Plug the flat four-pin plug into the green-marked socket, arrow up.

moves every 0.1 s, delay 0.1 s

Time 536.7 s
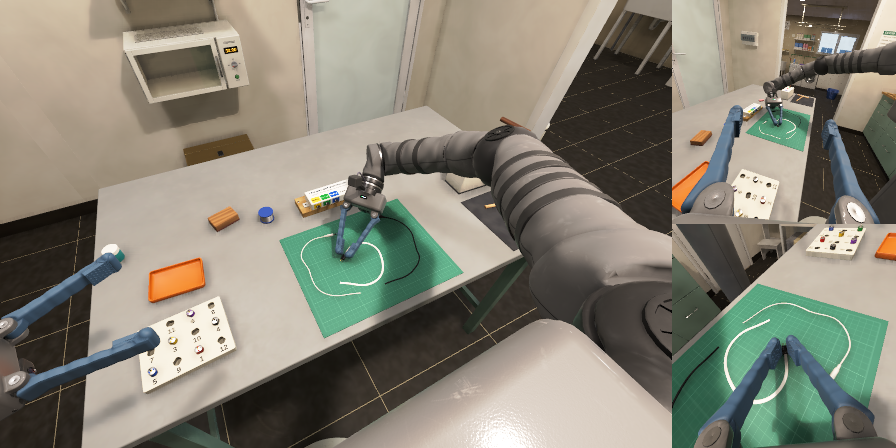C548 R504654362463557427411500545008e567573351 L434589300574507567567503426124e397630187

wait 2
R499505500501503500500e504498500
R498505500501507500500
R497506500501511500500
R497506500500515500500
R496506500500516500500
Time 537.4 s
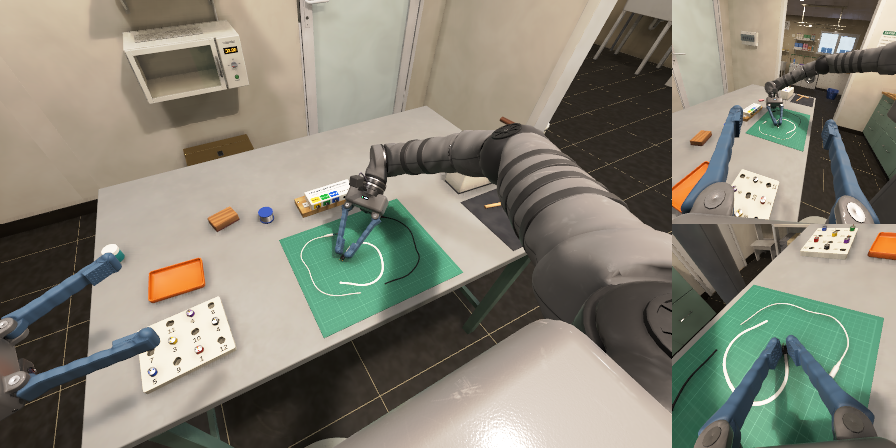C548 R503654363457557430415500553008e573572350 L434589300574507567567503426124e397630188

R495505500500517500500
R495505500500518500500
R494505500500518500500
R495505500500518500500
R495505500500518500500
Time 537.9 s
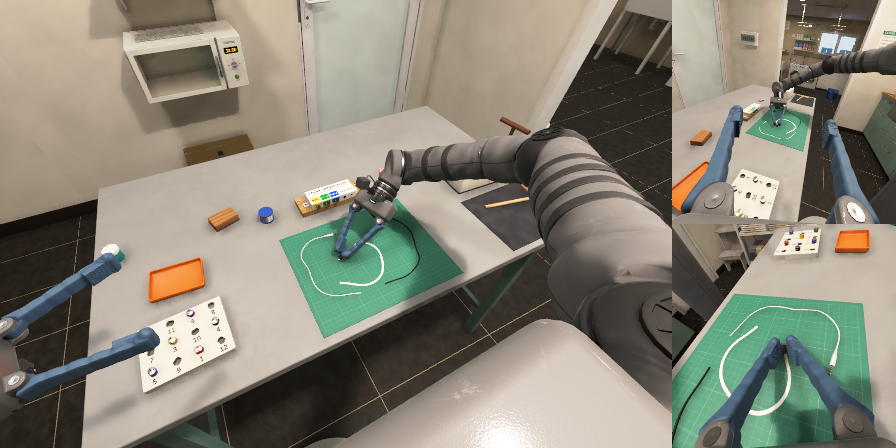C548 R502654363441557443431500572008e586571345 L435589300574507567567503426124e397630187

R495505501500518500500
R495505501500518500500
R495505502500518500500
R496505502500518500500
R496505503500518500500
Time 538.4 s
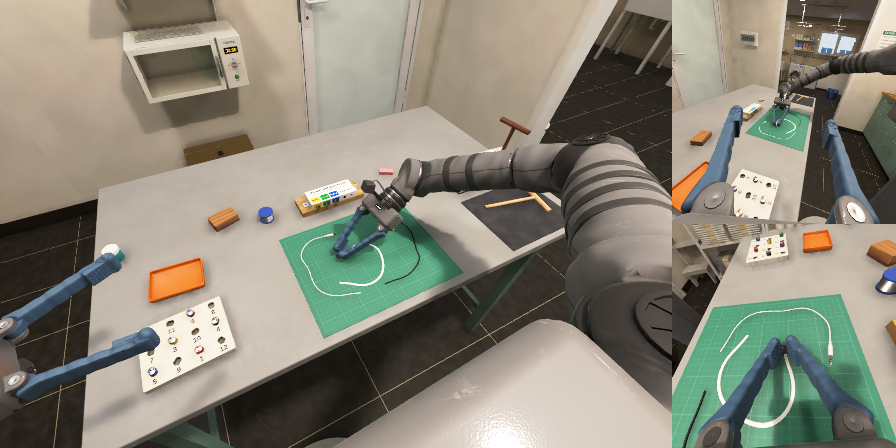C548 R500654364428557461452500588008e598571339 L434589300574507567567503426124e397630188

R496505503500518500500
R497505503500518500500
R497505503500518500500e516497489
R497505503500518500500
R497505504500518499500
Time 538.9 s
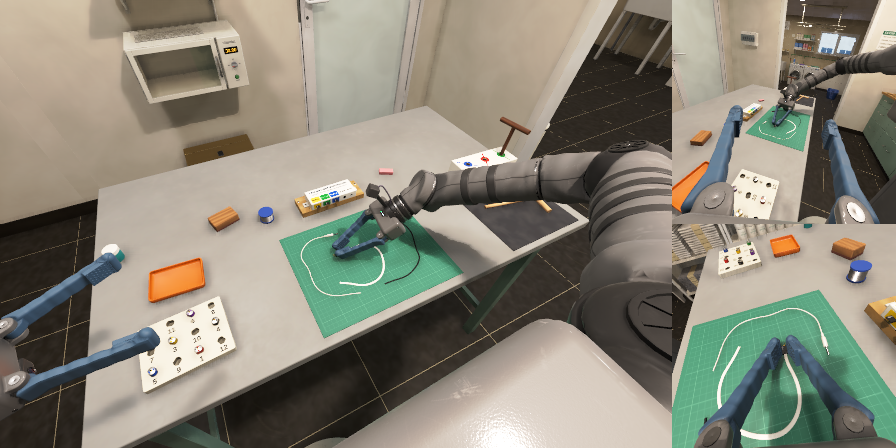C548 R499654365420557481477500597008e606569334 L434589300574507567567503426124e397630188

R497505504500518500500
R498505504500518500500
R498505505500518500500
R499505505500518500500
R500505506500518499500
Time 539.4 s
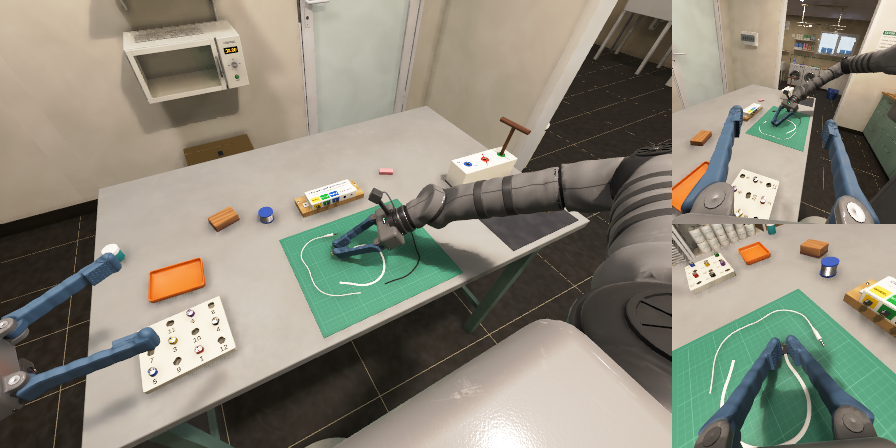C548 R499654367418557502503500600008e611568330 L434589300574507567567503426124e397630188

R500505507500518500500
R500505507500518500500
R501505508500518500500
R501505508500518499500
R502505509500518499500
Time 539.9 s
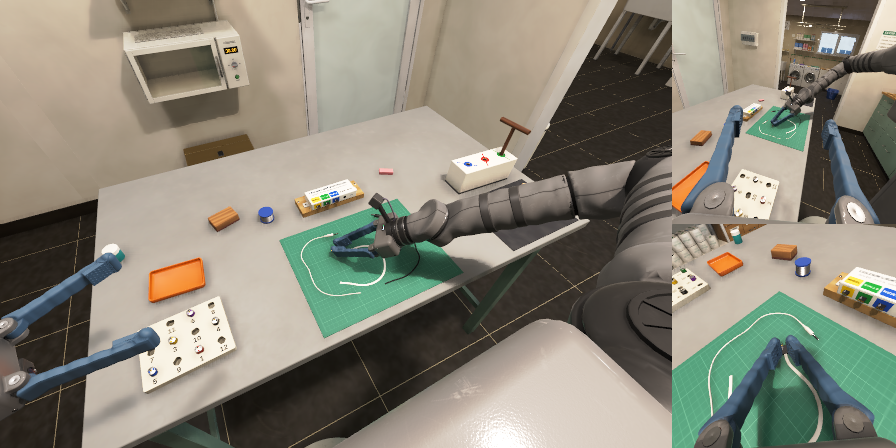C548 R498654369421557523528500596008e612567329 L434589300574507567567503426124e397630188

R502505509500518499500
R502505509500518500500
R503505509500518500500
R504506510500518500500
R505506510500518499500
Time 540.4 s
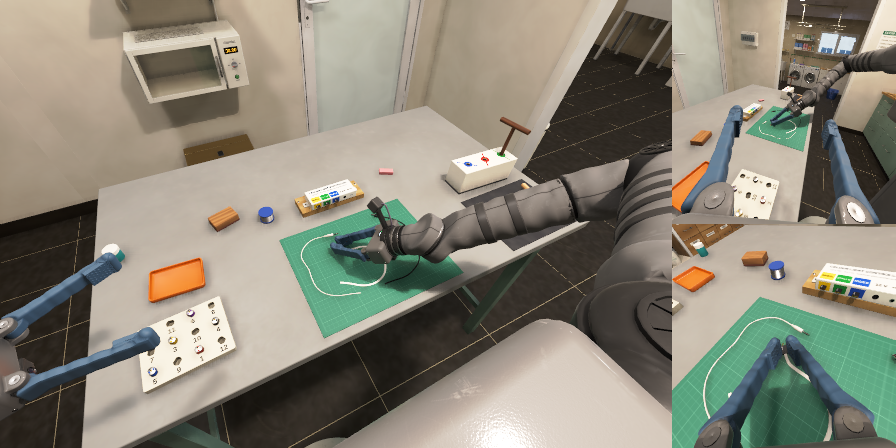C548 R499654371429557542551500586008e611567330 L434589300574507567567503426124e397630188

R505506511500518499500
R506506512500519499500
R506506512500519500500
R506506512500518500500
R507505512500518499500
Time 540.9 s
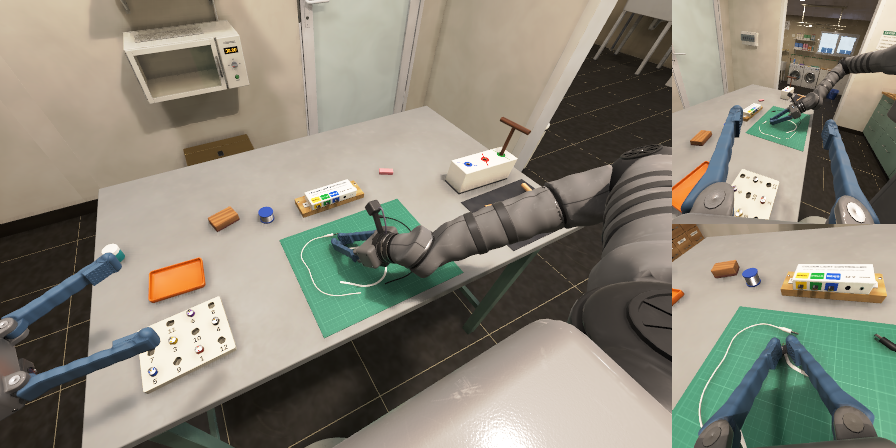C548 R502655374443557559572501570008e608573331 L435590300574507566566503425124e398632188

R507506513500518499500
R507506514500519499500
R508506515500519499500
R509506517500520499500
R509506517500519499500
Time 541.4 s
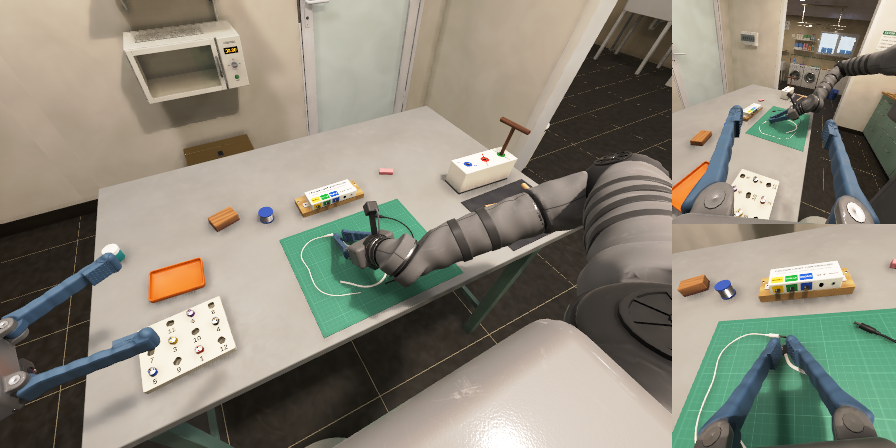C548 R503654379459557571587500549008e601576336 L434589300574507567567503426124e397630188

R509505518500519500500
R508506519500517500500
R508506520500514500500
R508506522500510499500
R507505524500507499500
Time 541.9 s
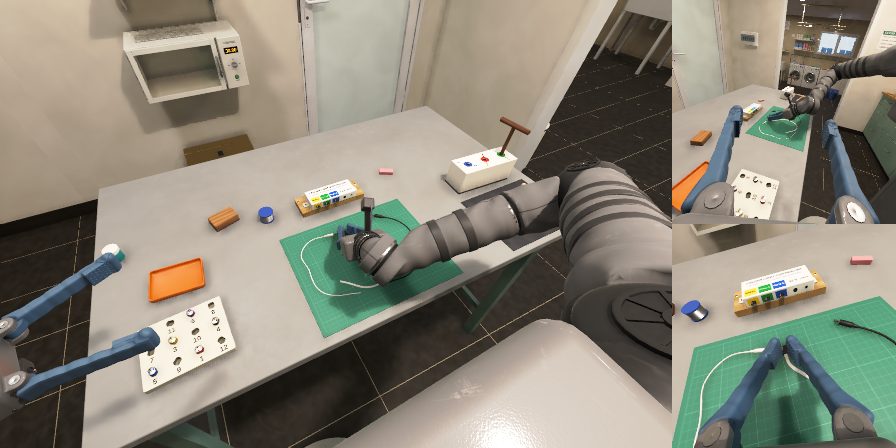C548 R506654385477557579596501527008e595580338 L434589300574507567567503426124e397630188

R505505525500501500500
R503505523500495500500
R500505523500489500500
R498505522500486500500
R497505519500487500500
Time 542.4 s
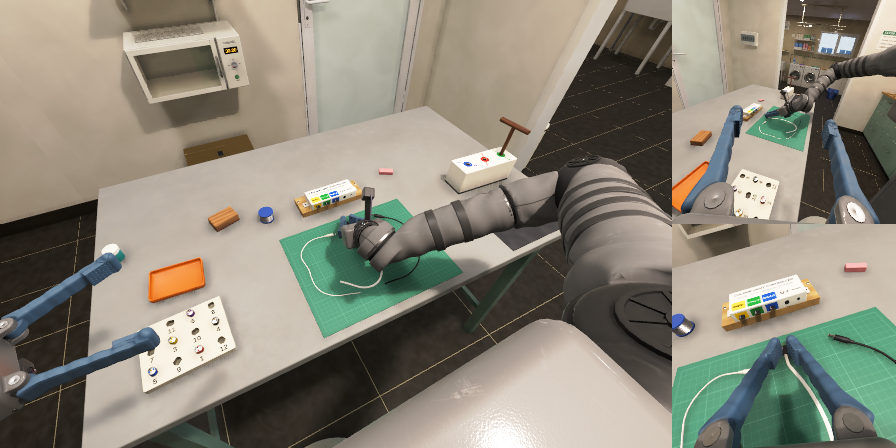C548 R507654394475557578595500531008e597577338 L434589300574507567567503426124e397630188

R497505515500489500500
R497505511
R499505506
hold
hold
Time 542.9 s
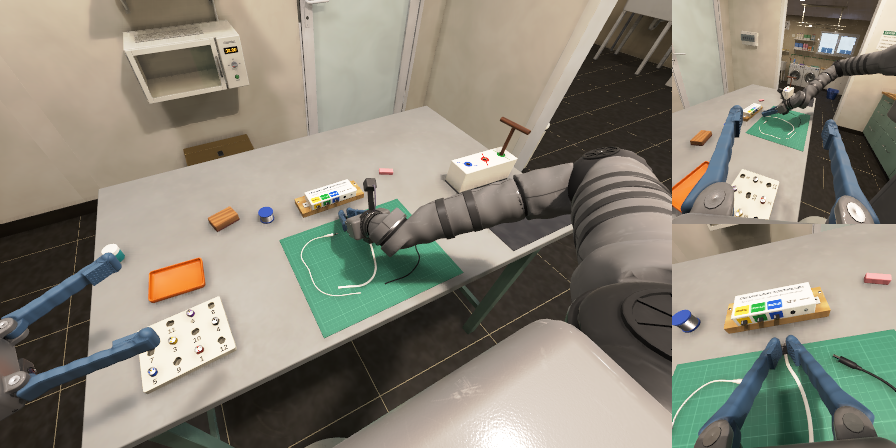C548 R506654398466557574591500542008e599574338 L434589300574507567567503426124e397630188

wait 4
R499505504
R499505506
R497505508500501500500
R497505509
R496504508500502500500
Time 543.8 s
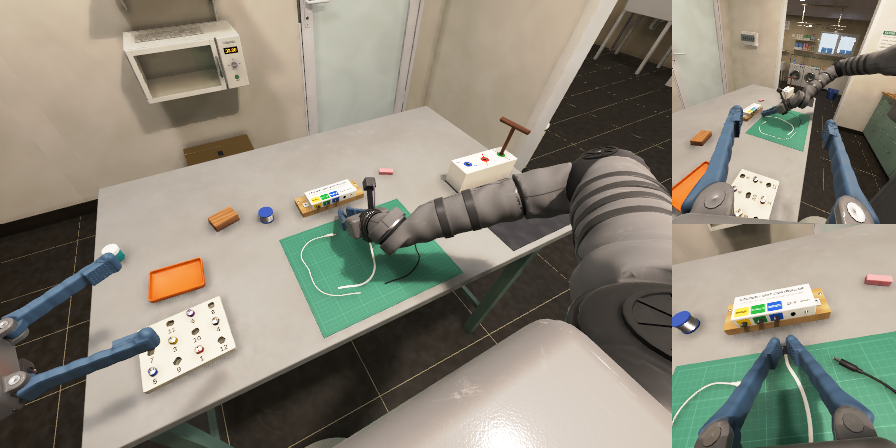C548 R505654399466557575591500542008e598574338 L434589300574507567567503426124e397630188

R497504507
hold
hold
hold
hold
hold
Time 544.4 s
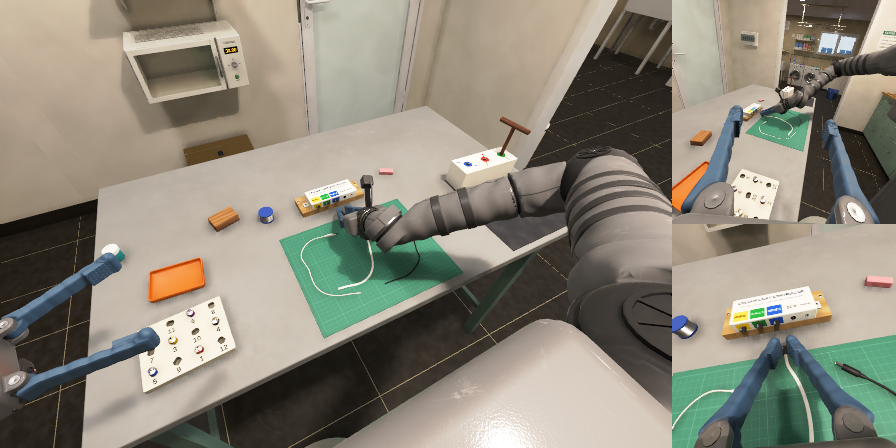C548 R504654401467557575591500540008e597575339 L434589300574507567567503426124e397630188

R499504503
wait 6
R500503501
R500501500500500500505
R501501500
hold
hold
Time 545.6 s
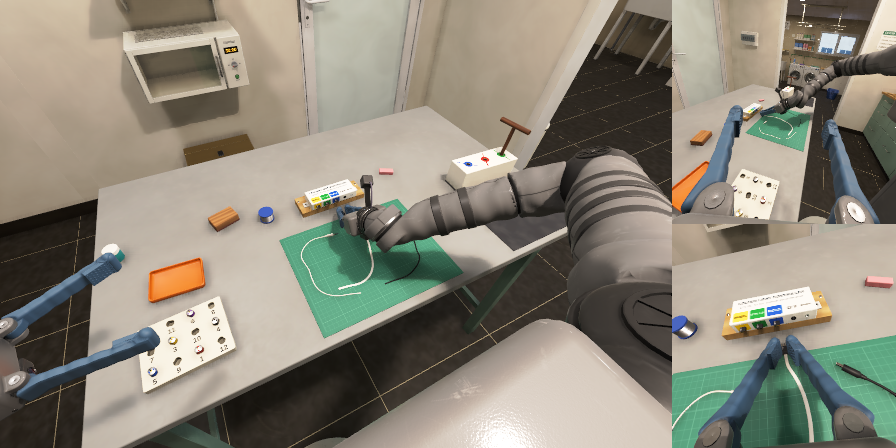C548 R505654401467557575592500540011e597575338 L434589300574507567567503426124e397630187

hold
hold
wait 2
R499500500502499501500
R498500500504498502500
R498500501506496503500
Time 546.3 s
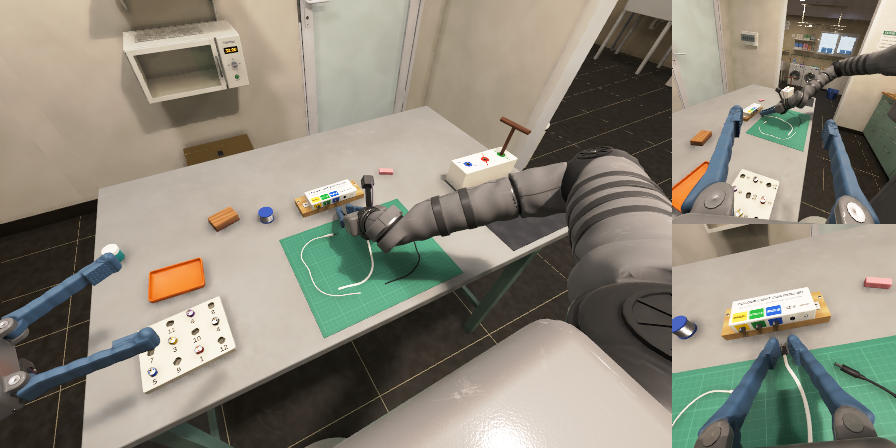C548 R505654401466556576591500541013e598575338 L434589300574507567567503426124e397630187

R497500502508495504500
R497500503508495504500
R498500502507495504500
R499501501
R500503500
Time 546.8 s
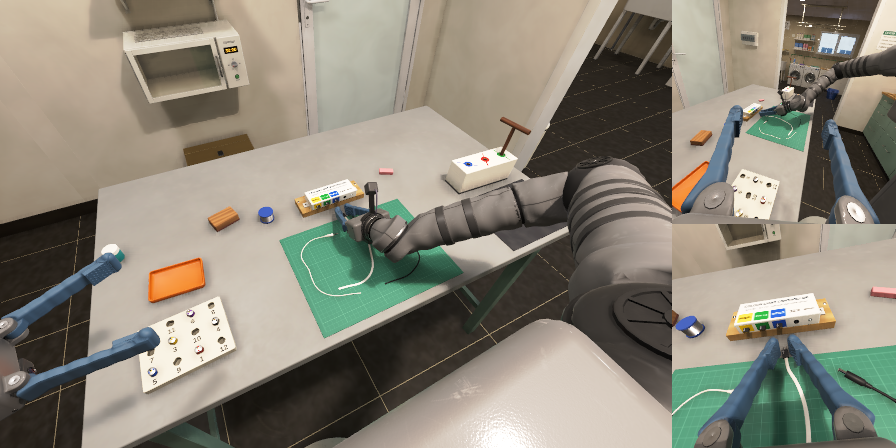C548 R504654401458546578588500547013e599578336 L435589300574507567567503426124e397630187

R500503500
hold
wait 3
R500503500500500500494
R500503500500500500494
R500503500500500500494
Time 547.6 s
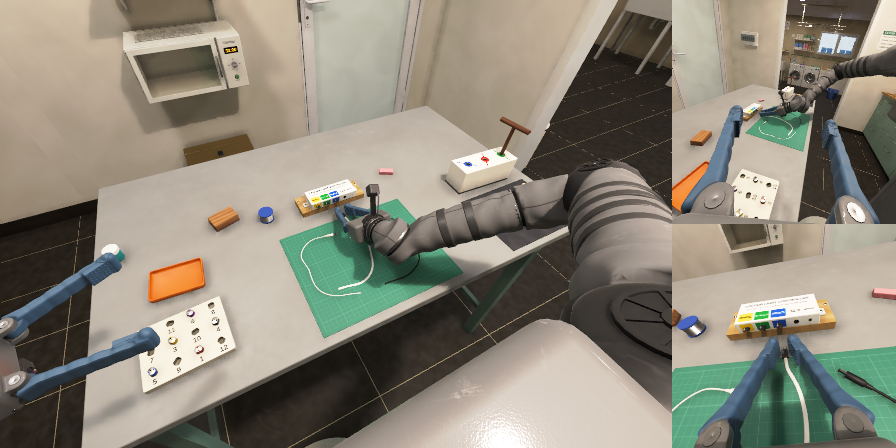C548 R504654401457545579588500547013e599578336 L435589300574507567567503426124e397630187

hold
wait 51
R500500500500500500500
hold
hold
hold
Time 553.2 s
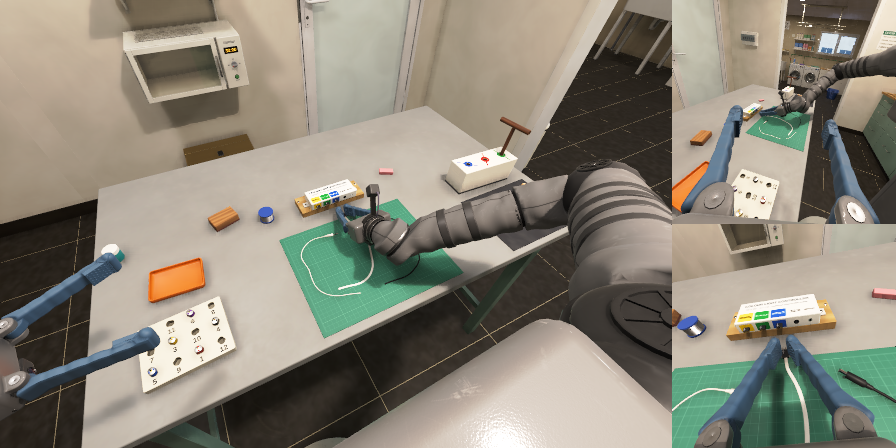C548 R503654401457545579588500547008e599579336 L434589300574507567567503426124e397630187

R500500500500500500497
hold
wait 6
R497493499504501502500
R493486497507502504500
R486483496507504504500
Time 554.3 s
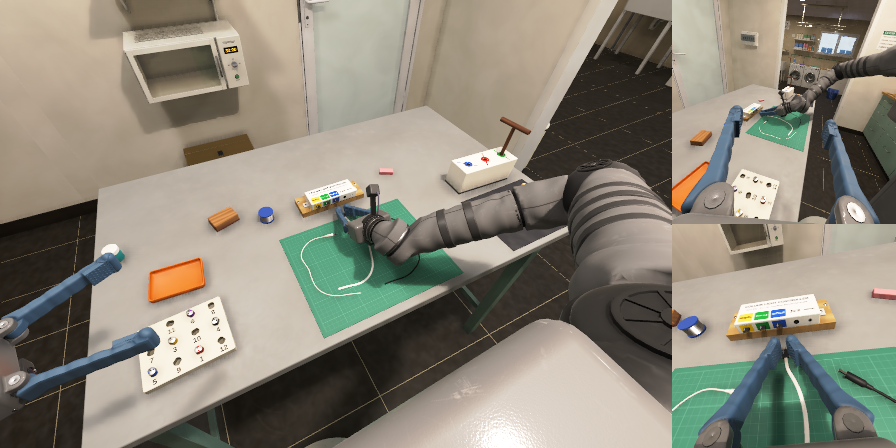C548 R503653401457542580588500547008e599580336 L434589300574507567567503426124e397630187

R481486496504506502500
R481491496502506501500
R484494497501505500500
R491497499
R494498501500502500500
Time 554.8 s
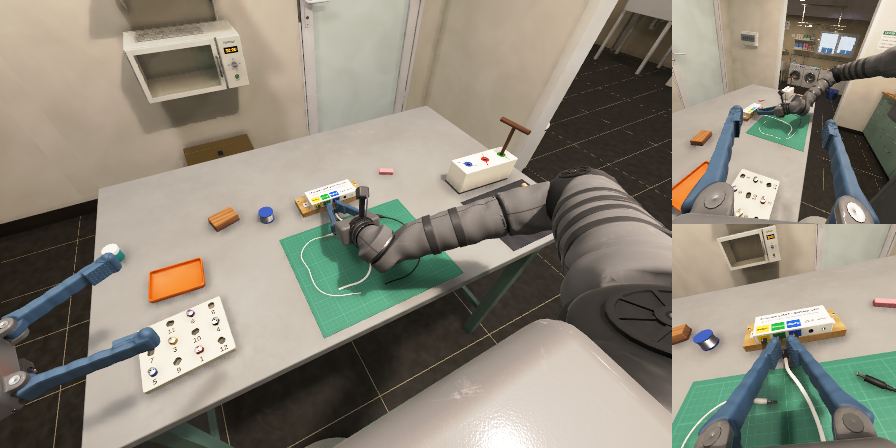C548 R496648400462537585591500541008e594584338 L435589300574507567567503426124e397630187

R498499503
R499499503
hold
hold
hold
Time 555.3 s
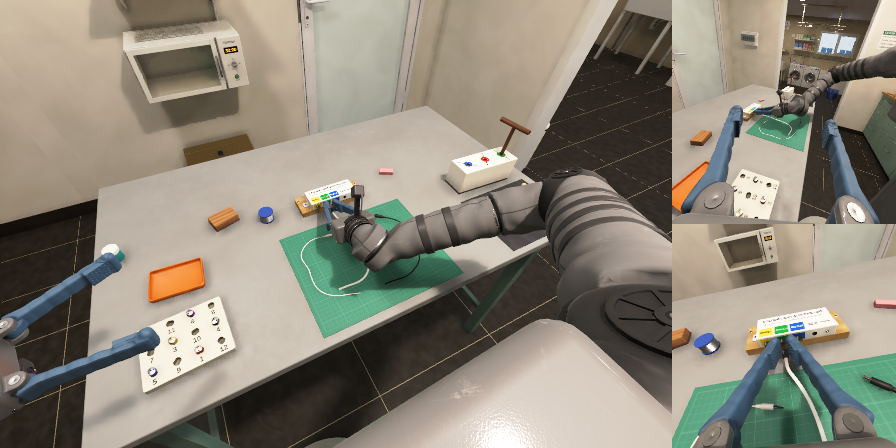C548 R495647401463537585592500540008e593584338 L434589300574507567567503426124e397630187

R499499501500500501500
R499499502501500501500
R499499503
R499499502
R499499502
hold
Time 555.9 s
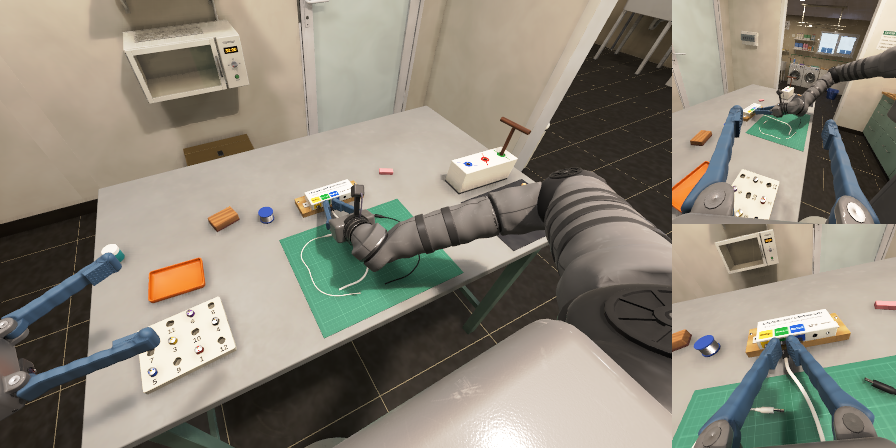C548 R495647401463536586592501539008e592584338 L434589300574507567567503426124e397630187

hold
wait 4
R499500501
R498500502
R498500503
R498500503501500500500
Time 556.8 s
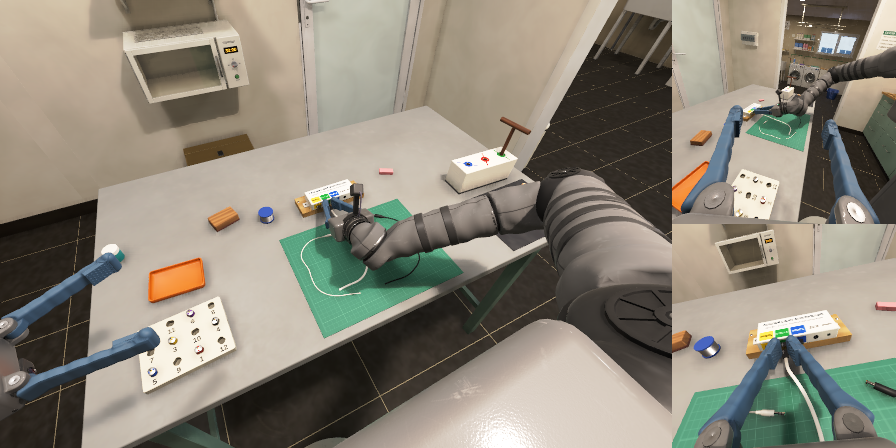C548 R494647402463536586592501540008e592584338 L434589300574507567567503426124e397630187

hold
R498500503502499500500
hold
R499500503
hold
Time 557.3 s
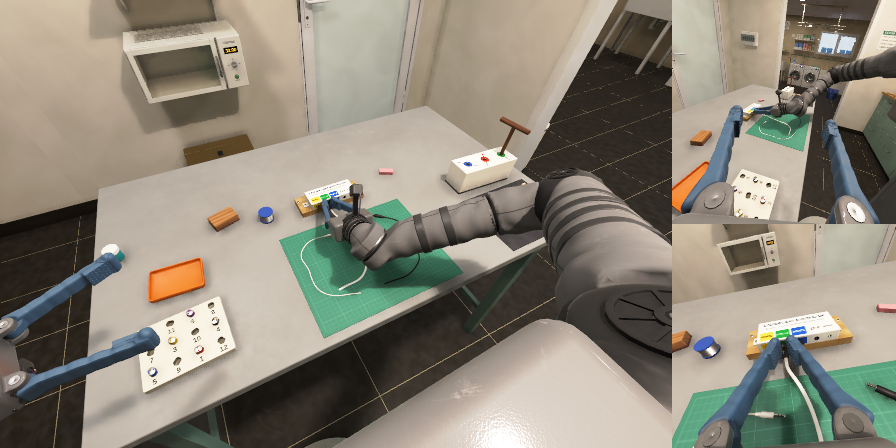C548 R494647402462535586591500540008e592584338 L434589300574507567567503426124e397630187

hold
R498500504501499501500
hold
R497500506502498501500
hold
R497500506
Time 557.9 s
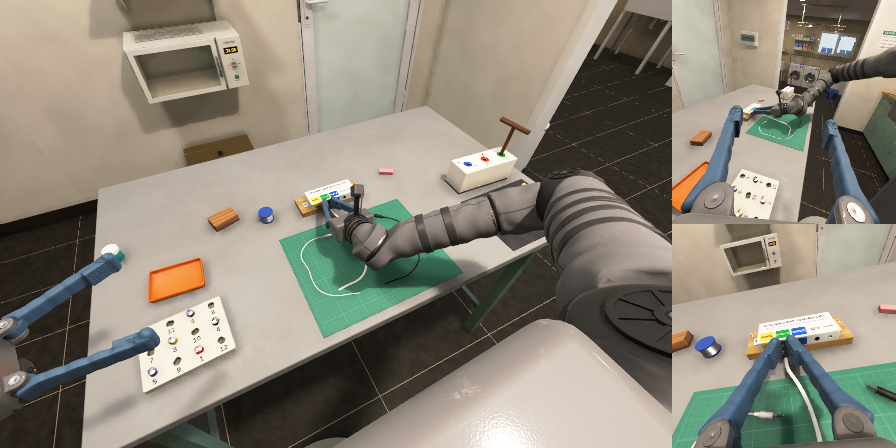C548 R494647403460534585591500542008e592584338 L434589300574507567567503426124e397630188

R497500505501499500500
hold
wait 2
R498500503
R499500502500499501500
R499500501
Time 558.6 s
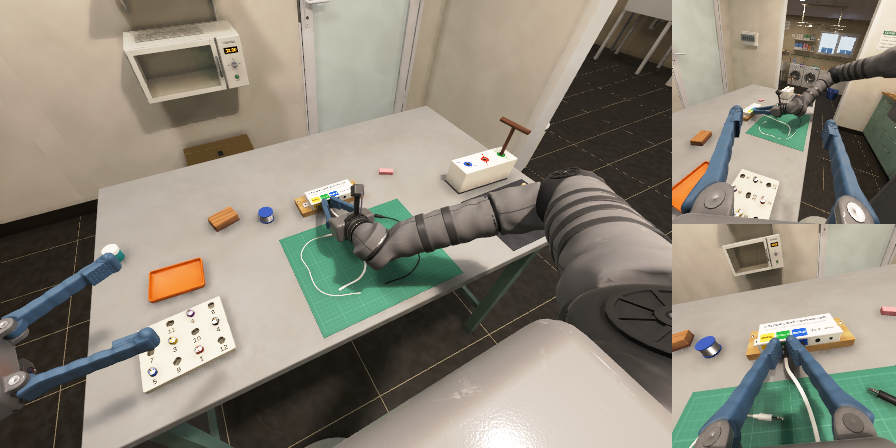C548 R494647403460533585590500543008e592584338 L434589300574507567567503426124e397630187

R499500500500499501507
hold
hold
hold
hold
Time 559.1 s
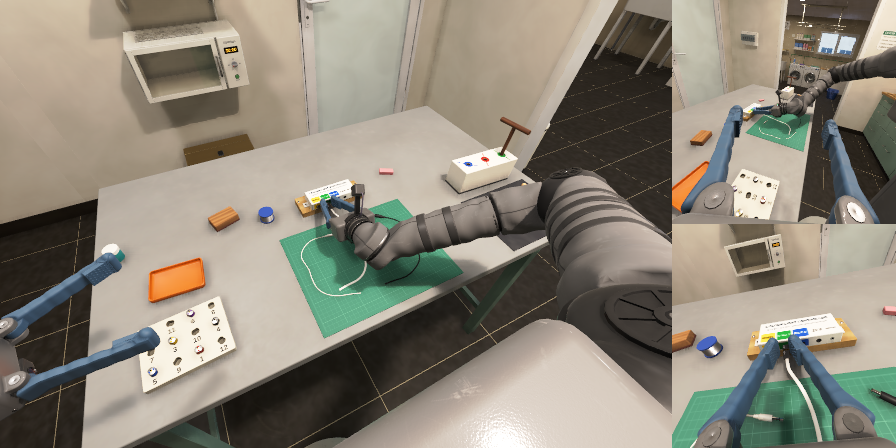C548 R494647403459533585590501544015e593584338 L435589300574507567567503426124e397630187

hold
R502501498
R503502496
hold
R501502498
hold
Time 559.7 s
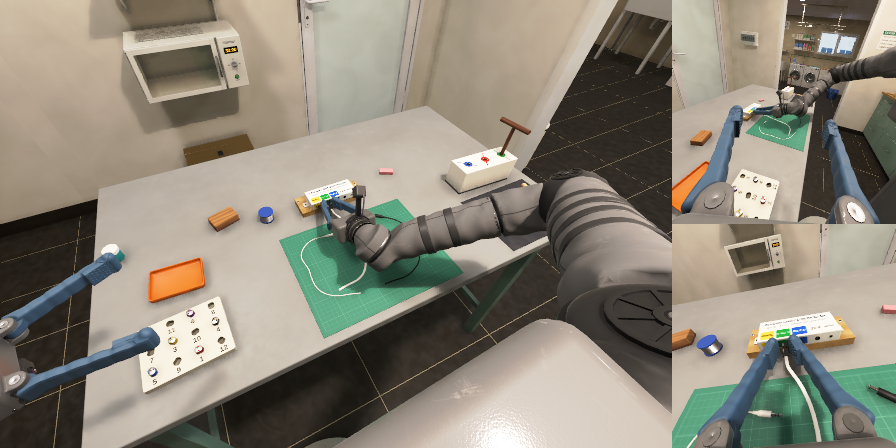C548 R494647402459533585590501544015e593584338 L434589300574507567567503426124e397630187

hold
hold
R501500499
R501500498500500500492
hold
hold
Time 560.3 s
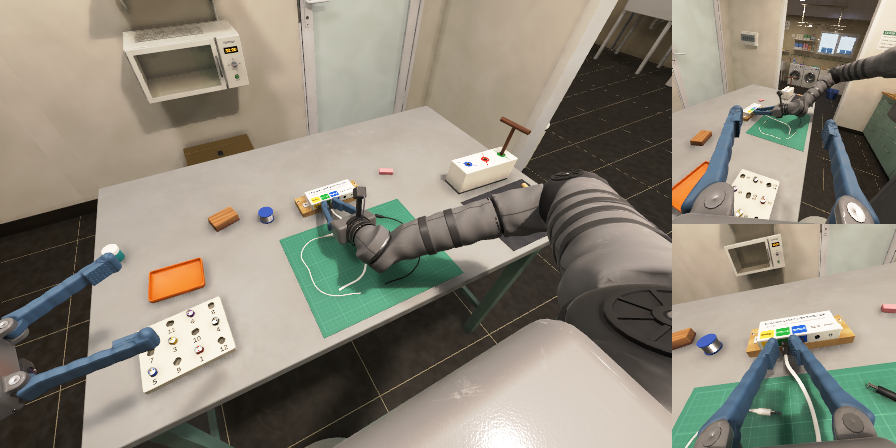C548 R495648402458533585590501544015e593584337 L435589300574507567567503426124e397630187

hold
hold
hold
hold
R500500500500500499497
hold
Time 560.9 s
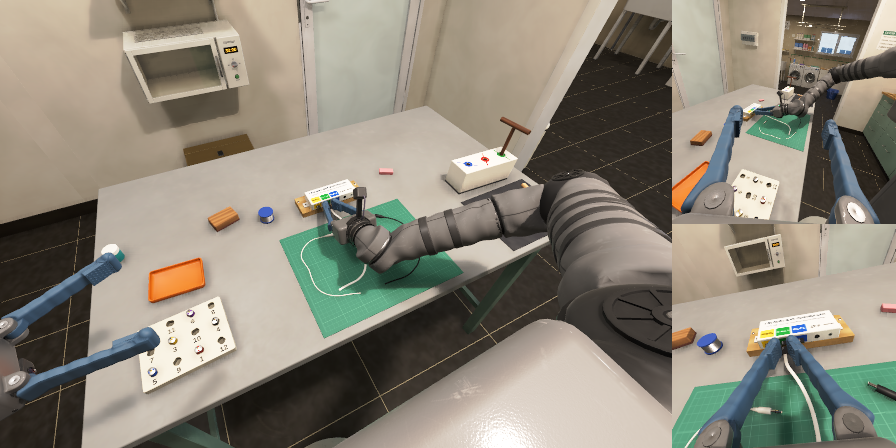C548 R495648402458533585590501544009e593584337 L434589300574507567567503426124e397630187

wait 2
R500500501
R499500502
R499500503
R498500504
R498501506
hold
R498500507
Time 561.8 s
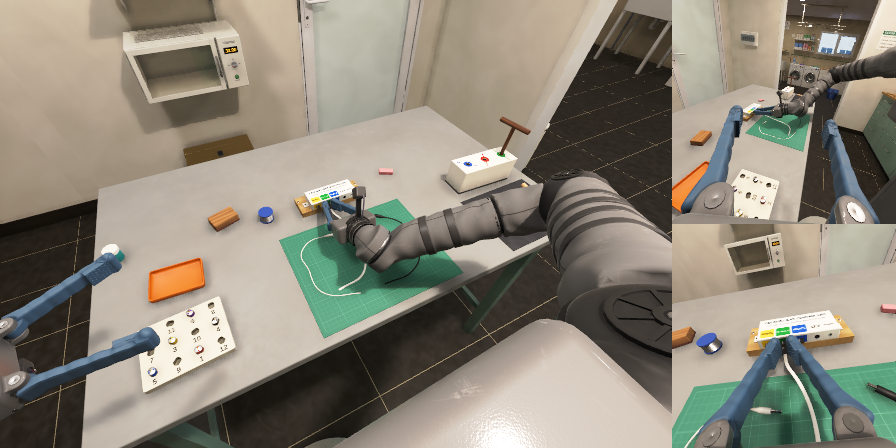C548 R494648402459534585590500544009e593584338 L434589300574507567567503426124e397630187

R497500507
hold
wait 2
R499500503
R500499501
R500499500
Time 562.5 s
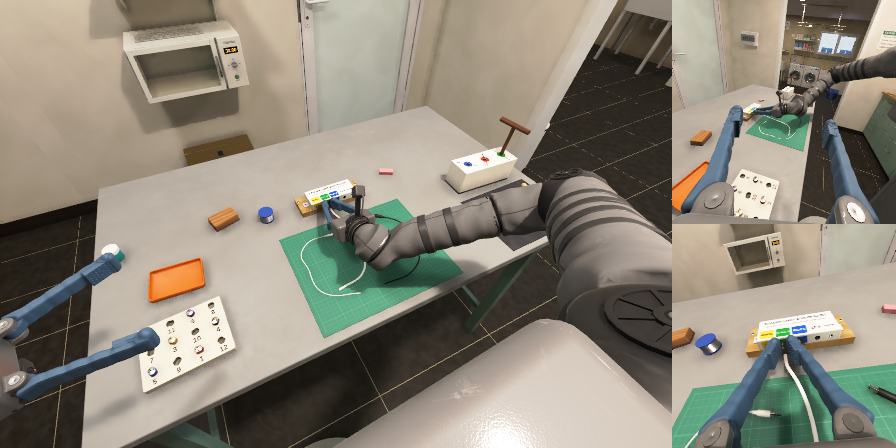C548 R494648403459534585590500544009e593584338 L434589300574507567567503426124e397630187

R501499499
hold
hold
hold
hold
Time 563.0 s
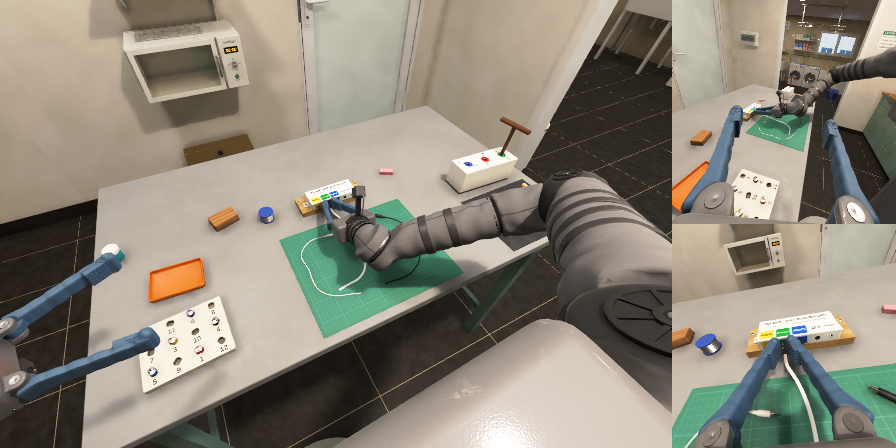C548 R494648402459533585590500544009e593584337 L435589300574507567567503426124e397630187

hold
R501500499500500500513
hold
R500500500
hold
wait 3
